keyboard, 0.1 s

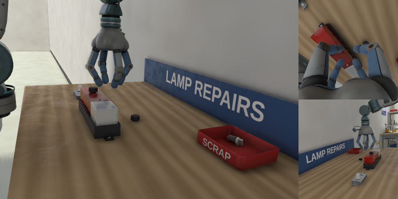R -116 157 772, -1 100 0, 53 0 -85, 47, tips 0 -33 157, 33 0 157, 0 33 157, -33 0 157. Base. Camera 1130, 1 27 96, 100 -5 0

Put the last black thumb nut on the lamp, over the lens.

> d12 f1 s3 q12
